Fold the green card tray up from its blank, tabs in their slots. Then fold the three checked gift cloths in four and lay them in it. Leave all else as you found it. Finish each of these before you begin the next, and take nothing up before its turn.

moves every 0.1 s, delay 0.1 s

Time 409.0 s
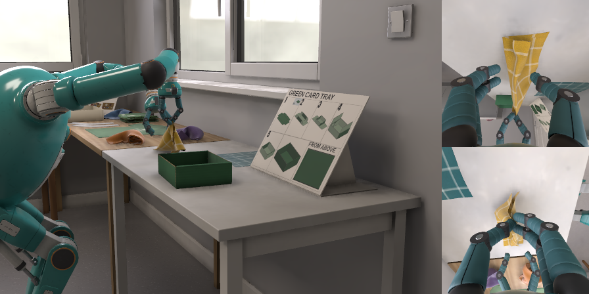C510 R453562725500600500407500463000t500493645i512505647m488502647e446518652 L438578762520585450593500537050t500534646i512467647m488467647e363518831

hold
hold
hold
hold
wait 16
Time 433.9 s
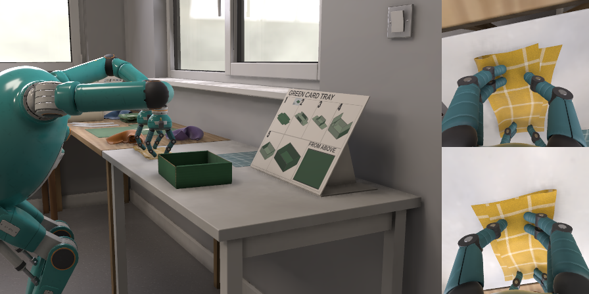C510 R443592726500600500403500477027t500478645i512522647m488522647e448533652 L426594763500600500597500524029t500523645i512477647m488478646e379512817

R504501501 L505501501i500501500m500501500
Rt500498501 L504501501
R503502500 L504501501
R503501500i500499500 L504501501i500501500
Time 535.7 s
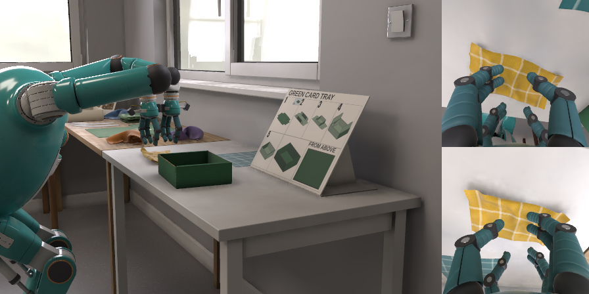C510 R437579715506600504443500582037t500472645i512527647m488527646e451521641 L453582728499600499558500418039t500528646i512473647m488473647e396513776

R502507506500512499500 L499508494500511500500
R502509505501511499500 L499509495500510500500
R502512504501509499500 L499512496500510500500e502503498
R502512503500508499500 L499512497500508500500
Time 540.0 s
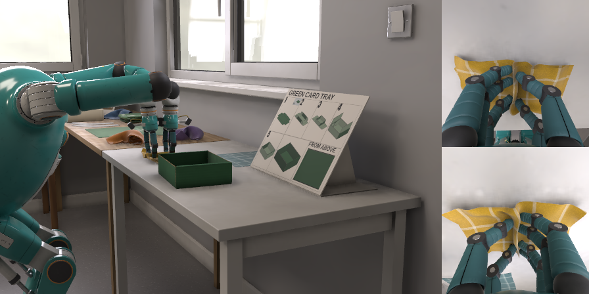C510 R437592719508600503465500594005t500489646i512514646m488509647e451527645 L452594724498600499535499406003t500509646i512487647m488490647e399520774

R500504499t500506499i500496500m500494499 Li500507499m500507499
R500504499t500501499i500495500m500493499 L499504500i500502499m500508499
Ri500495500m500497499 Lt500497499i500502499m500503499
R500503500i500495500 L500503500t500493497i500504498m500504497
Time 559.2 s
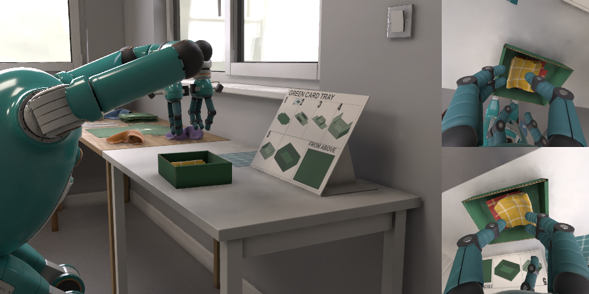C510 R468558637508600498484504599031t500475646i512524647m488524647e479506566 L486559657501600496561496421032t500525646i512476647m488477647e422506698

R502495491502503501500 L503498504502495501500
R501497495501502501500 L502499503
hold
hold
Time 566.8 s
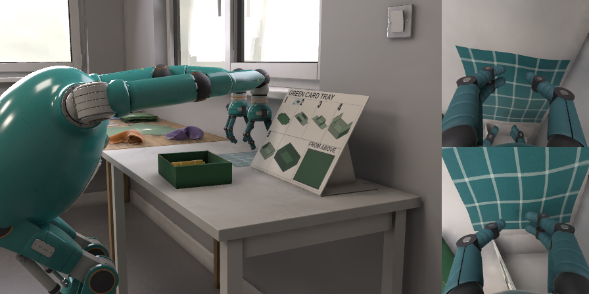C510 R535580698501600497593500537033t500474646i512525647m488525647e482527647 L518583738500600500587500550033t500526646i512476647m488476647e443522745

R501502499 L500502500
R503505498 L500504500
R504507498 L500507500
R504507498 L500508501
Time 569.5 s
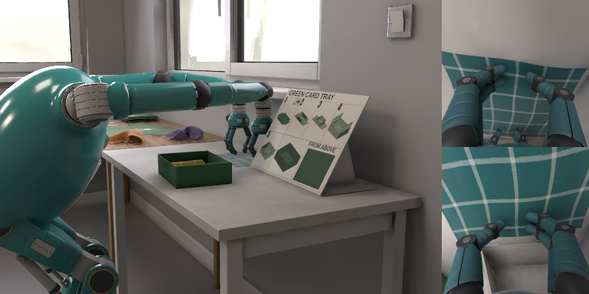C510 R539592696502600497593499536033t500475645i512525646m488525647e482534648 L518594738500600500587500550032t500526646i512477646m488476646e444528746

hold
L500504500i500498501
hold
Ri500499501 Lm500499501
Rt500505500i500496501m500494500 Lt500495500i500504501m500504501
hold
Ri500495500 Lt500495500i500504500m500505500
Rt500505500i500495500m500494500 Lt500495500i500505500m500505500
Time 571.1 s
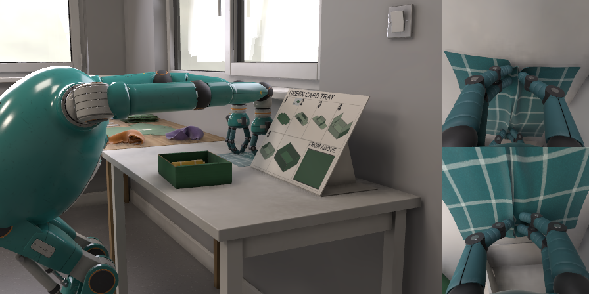C510 R539592696502600497593499536007t500487645i512514647m488510647e482534648 L518594738500600500587500549007t500512646i512487646m488488647e444528746

Rm500495500 Lt500494500i500505500m500505500
Rt500504500i500496500m500495500 Li500505500m500505500
R501505499t500504500i500496500m500495500 Lt500494500i500505500m500505500
Rt500505500i500496500m500495499 L500505500t500494500i500505500m500506500
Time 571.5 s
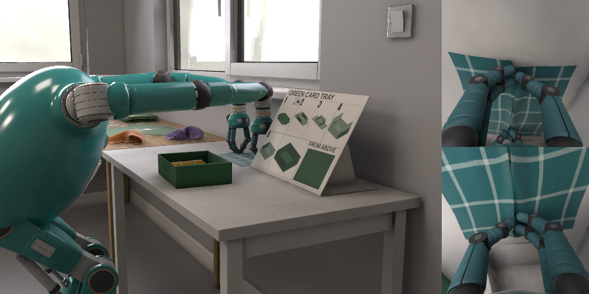C510 R539592696502600497593499536000t500491645i512510646m488505647e482534648 L518594738500600500587500549000t500507646i512492647m488493647e444528746

Rt500499500i500495500m500495499 Lt500495499i500505500
R500505499t500499500i500495500m500498499 L499505500t500497498i500501499m500502499
Ri500495500 Lt500493497i500505498m500505498
Ri500495500 Lt500489495i500507497m500508496
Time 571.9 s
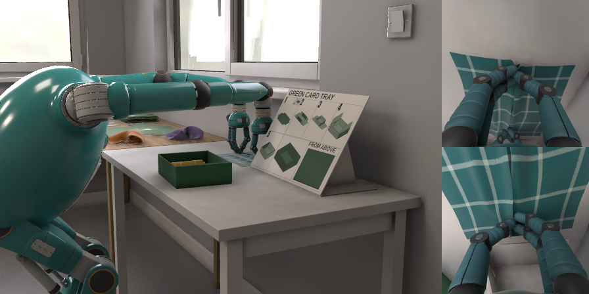C510 R539592696502600497593499536000t500492646i512506647m488504647e482534647 L518594738500600500587500549000t500505647i512495647m488496648e444528746

Rt500503499i500499499m500497499 L499504500t500488495i500508497m500509496
R501504499t500506498i500497498m500494498
Rt500510496i500495497m500492497
R501504499t500509496
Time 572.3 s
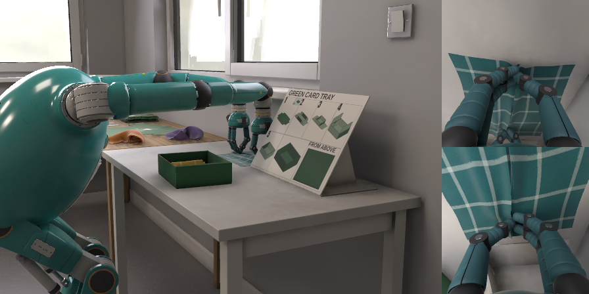C510 R539592696502600497593499536000t500492646i512504646m488503647e482534647 L518594738500600500587500549000t500504646i512498646m488496647e444528746

hold
R501505499
hold
L500505501
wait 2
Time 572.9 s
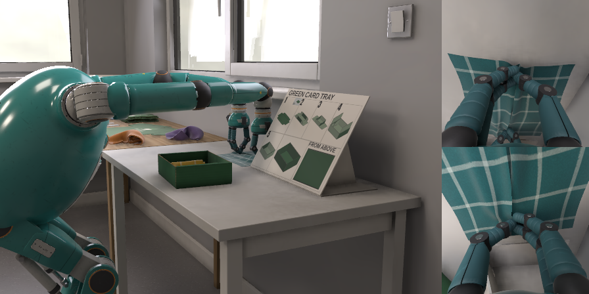C510 R539592696502600497593499536000t500493645i512504646m488502647e482534648 L518594738500600500587500549000t500504646i512498646m488496647e444528746

R501501499t500507497 L499502501
R501498499t500501498i500501499m500501498 L499499501t500498497i500498499m500501498
R501496500t500489500i500513500m500514500 L500496501t500513500i500485501m500488500
R500494500t500480501i500521501m500523500 L500494500t500519499i500482500m500479499
R499493500t500480502i500520501m500523501 L500493499t500522501i500480501m500479501
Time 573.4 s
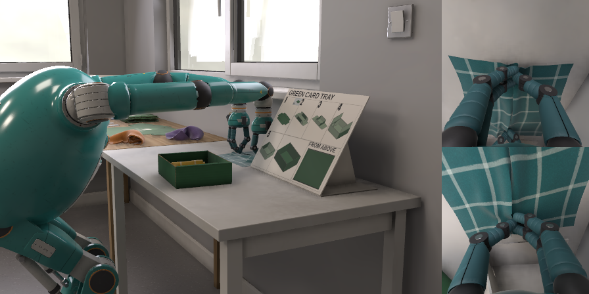C510 R539591696502600497593500536000t500493644i512506645m488503646e482534648 L518594739500600500587500549000t500504645i512496646m488495646e444528746

R500493500 L500493500t500515500i500485500m500486500
Rt500495500i500506500m500507500 L500495500
hold
R500500500
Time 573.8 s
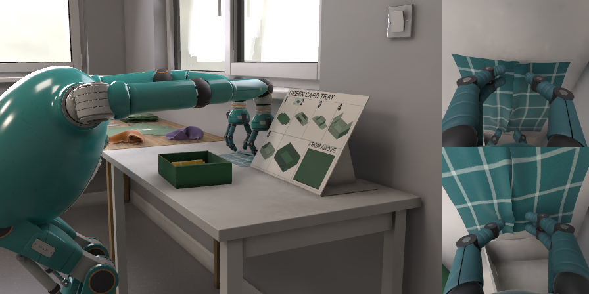C510 R539588696502600497593500536035t500473646i512525647m488525647e482532648 L518591738500600500587500549033t500526645i512476646m488475647e444526746

Lt500501500
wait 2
R500502500 L500502500
R500505500 L499505500
R500507500 L499508500
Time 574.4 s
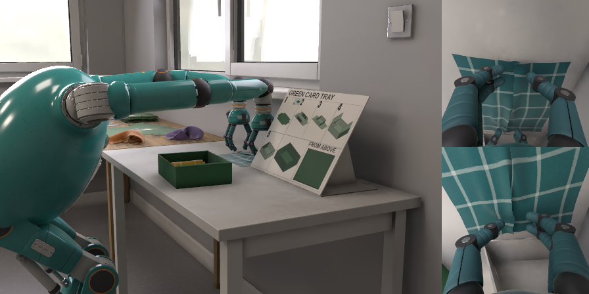C510 R539589696502600497593500536036t500473646i512526647m488526647e482532648 L518591738500600500587500549036t500527645i512474646m488474647e444527746

R500508500 L499508500
R500508500 L499507499
R500508499 L499507499
R500507500 L499506500
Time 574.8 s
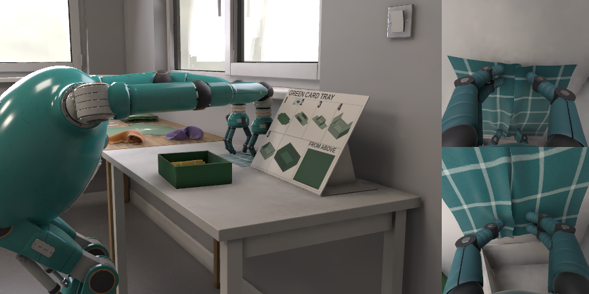C510 R539592696502600497593499536036t500473646i512525646m488526647e482534648 L517594738500600500587500549036t500527645i512474646m488475646e443528747

L500506500
R500506500 Lm500498501
Li500499501
R500505500 L500505500
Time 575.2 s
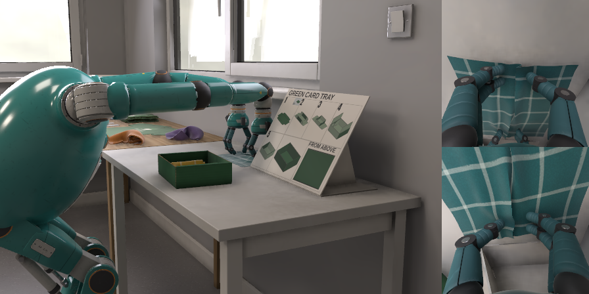C510 R539592696502600497593499536036t500473645i512526646m488526647e482534648 L517595738500600500587500549035t500527645i512475646m488475646e443528747

hold
Lm500497501
Ri500501501
Rt500499501 Li500498501
Rt500489501i500510501m500509500 Lt500509500i500488501m500487501
Rt500486500i500514501m500510500 L501504500t500513500i500485501m500483501
R500504500t500484500i500515500 Lt500511500i500483501m500482500
Rt500488500i500514500 L500504500t500504500i500487501m500485500
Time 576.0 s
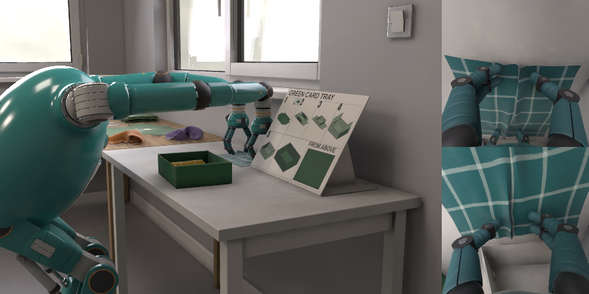C510 R539592696502600497593499536050t500465646i512531646m488533647e482534647 L517594738500600500587501549052t500536645i512467646m488466646e443528747

Rt500494500i500511500 Li500490501
Rt500499500i500504501m500499500 Li500496501m500496500
R500504499t500506500i500495501m500496500 Lt500496500i500504500m500506500
Rt500510499i500491500m500494499 Lt500493499i500508500m500511500
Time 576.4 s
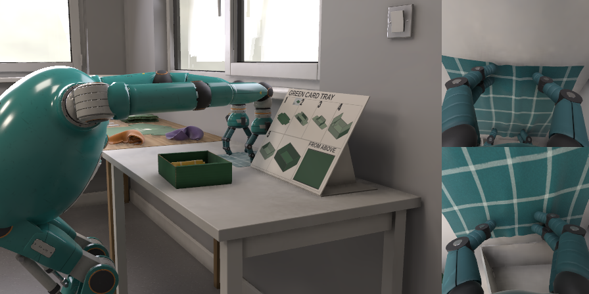C510 R539592696502600497593499536062t500458645i512539646m488535646e482534647 L517594738499600500587501549063t500538645i512461647m488456646e443528746

Rt500510499i500490499m500494499 Lt500492499i500509500m500511500
Rt500508499i500491499m500494499 Lt500493499i500509500m500509500
Ri500493500
Rm500497500 Li500505500m500505500
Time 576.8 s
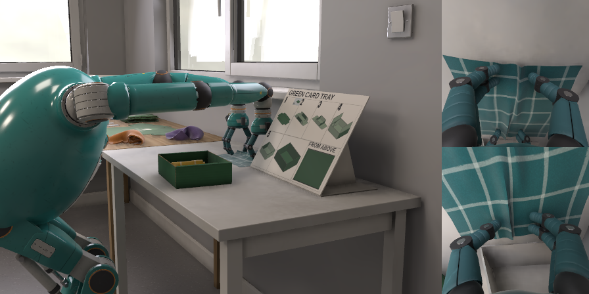C510 R539592696502600497593499536045t500468644i512530645m488529646e483534647 L517595738499600500587501549046t500530644i512468646m488466646e443528746

hold
Rt500500501m500499501 Lt500500501
hold
Lm500501500
hold
Rt500503500i500496500m500497500 Lt500497500i500504500m500503500
R500505500t500506499i500494500m500494499 Lt500494498i500506499m500506499
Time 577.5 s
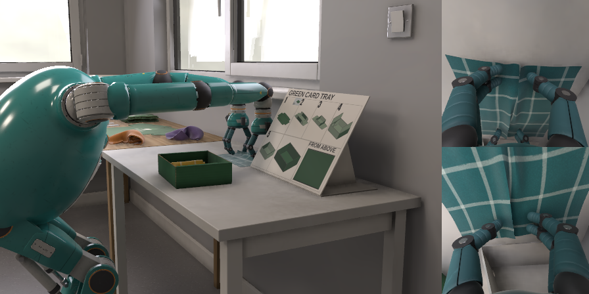C510 R539592696502600497593499536040t500470645i512528646m488526646e483534647 L517595738499600500587501549041t500528645i512471646m488469646e443528747

Rt500507499i500493500m500494499 Lt500493498i500507499m500507499
Rt500507499i500494500m500494499 Lt500494498i500506499m500507499
R500504499t500506499i500494499m500495499 Lt500496500i500505500
R500504499t500505499i500494499m500495499 Lt500496500i500504500m500504500
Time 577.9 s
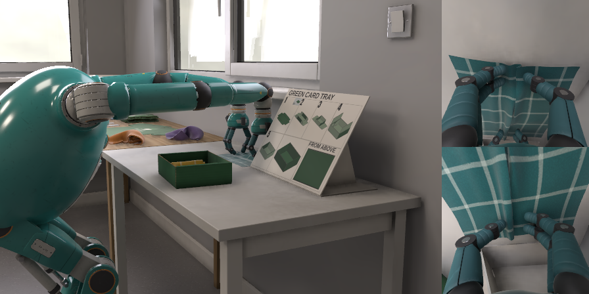C510 R539592696502600497593499536027t500477644i512522645m488520645e482534647 L517595738499600500587501549027t500521643i512478645m488476645e443528747

Rt500504499 L500504501i500504500m500504500
Rt500503500i500496500m500497500 Lt500496500i500504500m500504500
Rt500503500i500497500m500497500 Lm500504500
Ri500497500 Lt500497499i500503500
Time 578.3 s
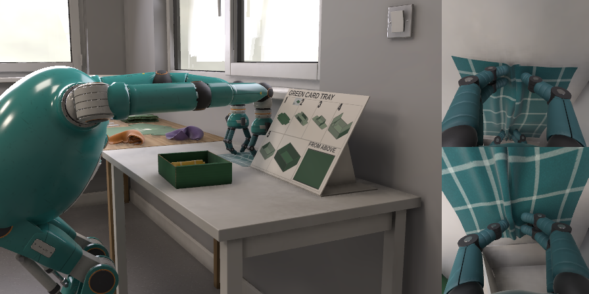C510 R539592696502600497593499536018t500481643i512517644m488516645e482534647 L517595738500600500587501549019t500517643i512482645m488480645e443528747

Rt500503500i500497500m500497500 L501503501t500497499i500503500m500503500
Ri500497500 Lm500503500
Rt500502500m500497500 Lt500498500i500502500
Rt500502500i500497501 L500503500t500498500
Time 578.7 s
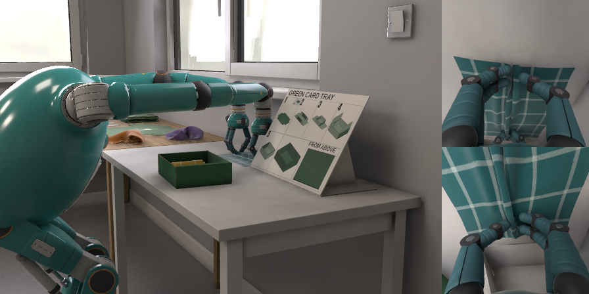C510 R539592696502600497593499536012t500484643i512514644m488513645e482534647 L517595738500600500587500549012t500514643i512486644m488484644e443528747

Rt500502500m500498500 Li500502500m500501500
Rt500502500m500498500 Lt500498500m500502501
Rt500503500i500498500m500498500
Ri500498500m500497500 Lt500498500i500501501
Rt500503500i500497500 Lt500498500i500502500m500501500
Lm500501500
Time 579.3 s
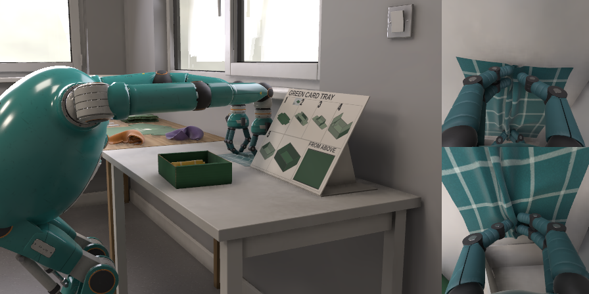C510 R539592696502600497593499536006t500487643i512511645m488510645e482534647 L517595738500600500587500549008t500511643i512488644m488486645e443528747

Rm500498500 Lt500498500i500502500m500502500
Rm500499500
Rt500499501i500500501m500500501 Li500502500
Rt500498501m500501501 Lt500498500
Ri500501501m500502501 Lt500499500
Rt500498501 Lt500500501i500500501m500500501
Rt500498501 Lt500502501i500499501m500499501
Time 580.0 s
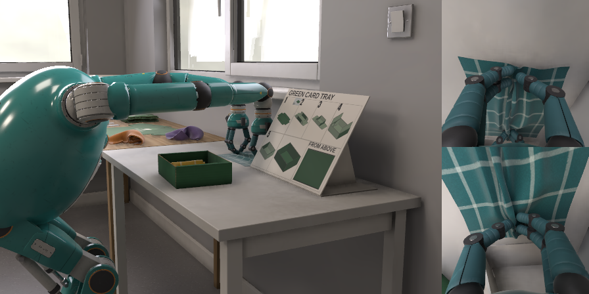C510 R539592696502600497593499536005t500487644i512510645m488509646e482534647 L517595738500600500587500549004t500510643i512490644m488488644e443528747

Ri500501501
Rt500493502i500506502m500506501 Lt500507502i500494502m500494502
Rt500481503i500520503m500520503 Lt500520503i500481503m500482503
Rt500470502i500531502m500530502 Lt500530502i500469502m500471502
Rt500471501i500527501m500531500 Lt500531501i500468501m500470501
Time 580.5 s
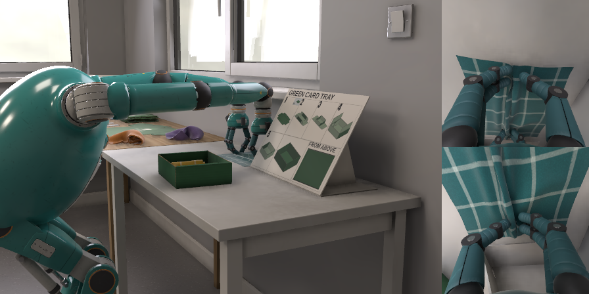C510 R539592696502600497593499536022t500479645i512517646m488518647e482534647 L517595738500600500587500549021t500520645i512483646m488481646e443528747

Rt500475499i500529499m500528498 Lt500527498i500471499m500473499
Rt500483498i500523498m500522497 L500505500t500512499i500477498m500479498
R500504499t500488498i500520498m500516497 Lt500503500i500483499m500484499
R500503499t500497499i500516498m500504499 Li500489499
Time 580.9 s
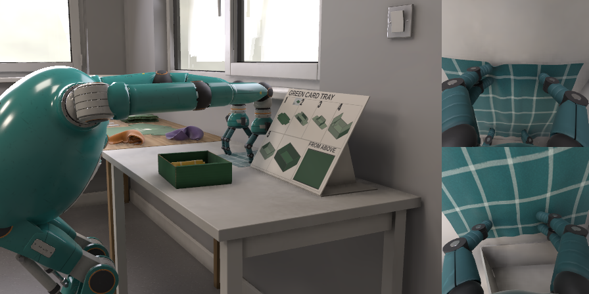C510 R539592696502600497593499536081t500450645i512545646m488549646e483534647 L517595738499600500587501549080t500548645i512452645m488452645e443528747

Rt500505501i500500501m500496501 Lt500497501i500500501m500500501
Rt500513501i500487502m500489502 Lt500492500i500511501m500511501
Rt500519500i500480501m500485501 Lt500486499i500518501m500517501
Rt500520499i500479500m500485500 Lt500483498i500520500m500520500
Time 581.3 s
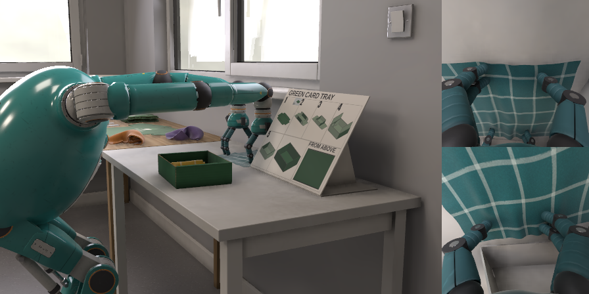C510 R539592696502600497593499536076t500454645i512548646m488547646e483534647 L517595738500600500587500549076t500544646i512450646m488451646e443528747

Rt500514499
Rt500512498i500486499m500488499 Lt500489498i500513499m500514499
Rt500507499 L501503501t500494500i500509500
Rt500503500i500493500 Lt500497500
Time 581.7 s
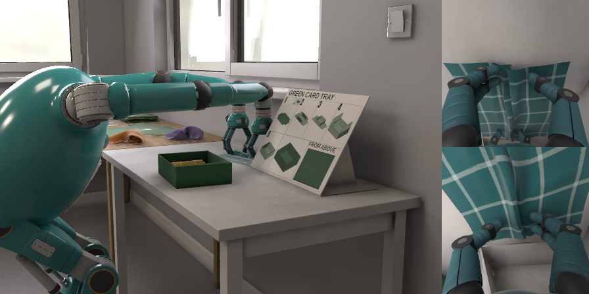C510 R539592696502600497593499536042t500472644i512530645m488532646e483534647 L517595738499600499587501549042t500527643i512468645m488468645e443528747

Ri500496501m500497500 Lt500500501m500504501
Rt500499501m500499501 L500503500
Lt500501501m500501501
Rt500499501 Li500501501
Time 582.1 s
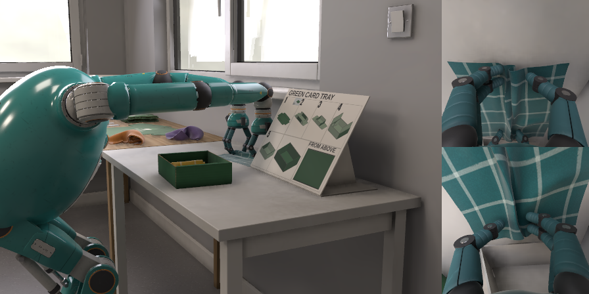C510 R539592696502600497593499536036t500474644i512525645m488528646e483534647 L517595738499600500587501549037t500526644i512472645m488473646e443528747

Lt500501501
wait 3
R500498500i500498500m500499500 L501499501t500499500i500502500m500501500
R500494500t500505499i500495499m500495499 L501494501t500494498i500506499m500505499
R500489500t500511497i500490498m500491498 L500489500t500488496i500510498m500510498
R499487499t500515495i500488497m500488497 L499487499t500485495i500512497m500512497
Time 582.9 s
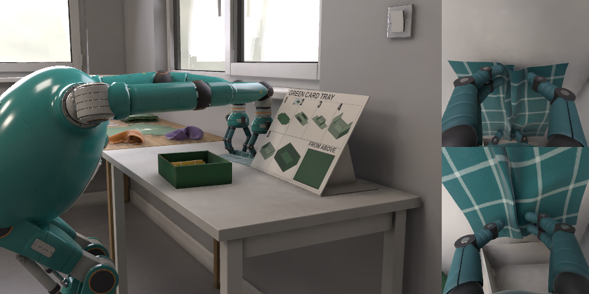C510 R539591696502600497593500536034t500474645i512523646m488527646e482534648 L517594738499600500587501549035t500526645i512474646m488474646e443528747

R499488500t500499502i500501502m500499501 L499488499t500503502i500498501m500498501
R500493500t500497503i500503502m500499502 L499493500t500506503i500496502m500496502
Rt500498502i500502501m500501501 Lt500501502i500500501m500501501
Rt500498501i500501501m500501501 Lt500500501i500502501m500502501
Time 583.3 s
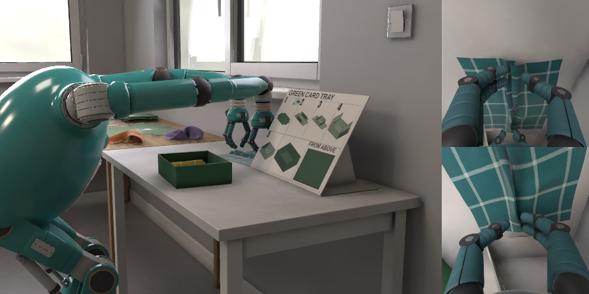C510 R539586696502600497593499536022t500480644i512518646m488520646e482531647 L517589738500600500587500549025t500520644i512479646m488479646e443525747

R500500500t500502500i500499500m500499500 L500500500t500496499i500503499m500503499
Rt500499501i500501501m500500501 Lt500502501i500500501m500500501
R498499500 L498499498
R494498499501499500500 L495498496500501500500t500502501
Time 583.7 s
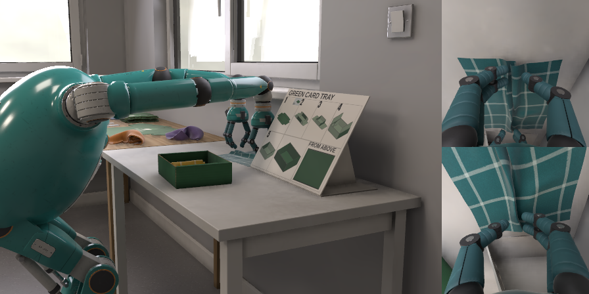C510 R539586696502600497593500536022t500481645i512518646m488520646e482531647 L517589738500600500587500549021t500519644i512481646m488481646e443525747

R490498498501498501500 L492497495
R488498498501498501500 L490497494500502500500
R487498499501498501500 L490498493500502500500
R487498497502497501500 L489499492500502500500
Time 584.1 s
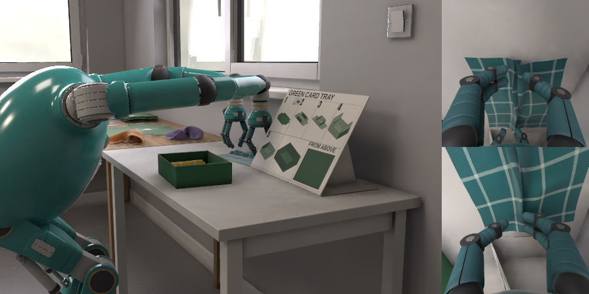C510 R535585695501600498592500538023t500480645i512519647m488520647e486530639 L514588736500600500588500547023t500520645i512480647m488480647e441523751

R487500497 L488500492500502500500
R487501496501499501500 L488501493
R487503496 L489503493
R488506495500499501500 L489505493
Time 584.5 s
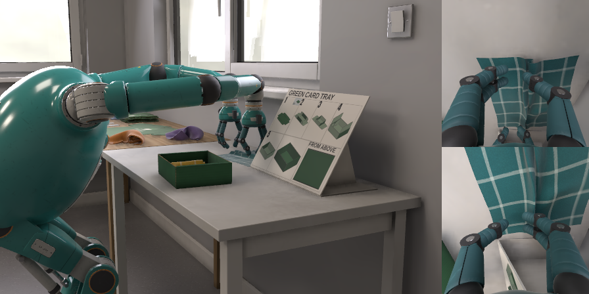C510 R529585694501600500591499541023t500480645i512519647m488520647e489529631 L509588733500600500589500545023t500521645i512480647m488480647e438520755

R489508496 L490507493
R490508496 L491509495
R491508497 L492509495
R493508497 L493508496
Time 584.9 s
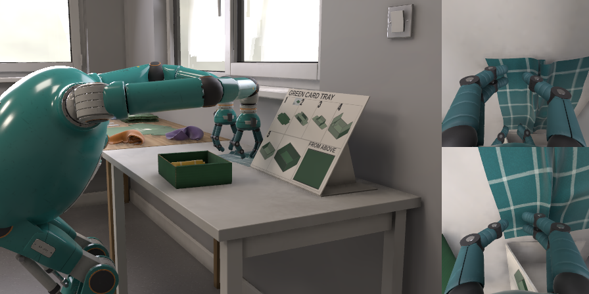C510 R524588692500600500591500542023t500480645i512519647m488520647e491530626 L504591730500600500589500545023t500521645i512480647m488480647e436520758

R496506498 L496505498
hold
R500500500 L500501499
hold
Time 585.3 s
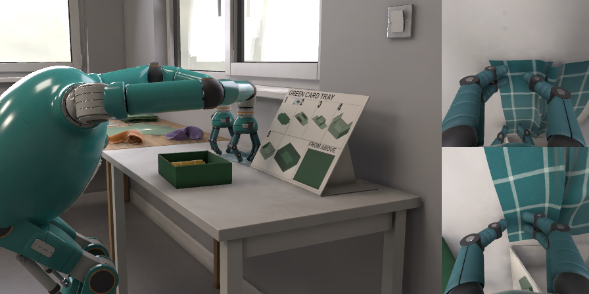C510 R522590691500600500591500542023t500480645i512519647m488520647e492531624 L502593729500600500589500545023t500521645i512480647m488480647e435521759

hold
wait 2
R503503501 L500502500
R505505502 L500504500
R503505502 L500504500
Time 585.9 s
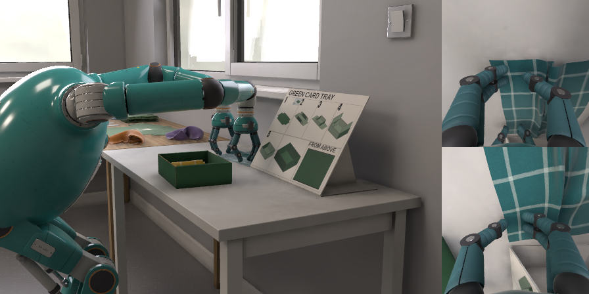C510 R523591692500600500591500542023t500480645i512519647m488520647e491531624 L502593728500600500589500545023t500521645i512480647m488480647e435521759

R501503501 L500503500
R500502500
R500503499 L500502500
hold
Ri500501500
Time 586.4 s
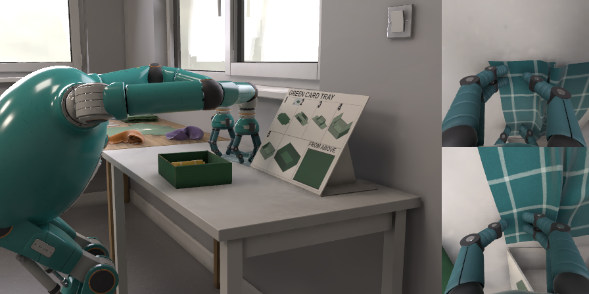C510 R524592692500600500591500542022t500480645i512519647m488520647e491532625 L502594728500600500589500545023t500521645i512480647m488481647e435521759

Rt500499500
hold
R499503500m500499500 L499502501
R496503499500501500500 L497502500500501500500
R491503498 L493502500m500499500
R484503498500501501500 L487502500500502500500
R477503497500502501500 L482502499
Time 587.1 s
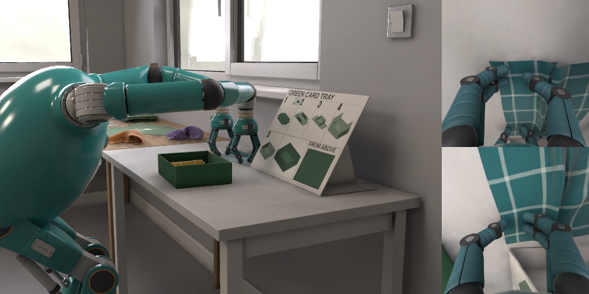C510 R522592692501600500591499541022t500480645i512520646m488519647e492532624 L501594728500600500590500544022t500521645i512481646m488482646e435521760

R471503496500503501500 L476502499500502500500m500498501
R465502496500503501500 L472502499500503500500i500498501
R461502495500503501500 L468502498500504500500
R459502494500504501500 L466502498500504500500m500497501
